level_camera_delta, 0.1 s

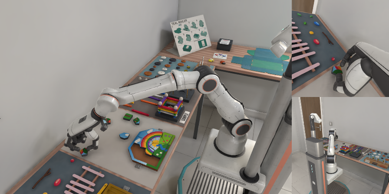R -296 764 671, -4 100 -7, -100 -4 -6, 13, tips 23 41 155, 25 90 157, 9 61 93, -14 58 84, -30 57 76. Camera 787, -1 57 82, 100 1 0

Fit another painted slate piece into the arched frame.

R536485502500502500487t502511496i502490495m500501498r499501497l500501498
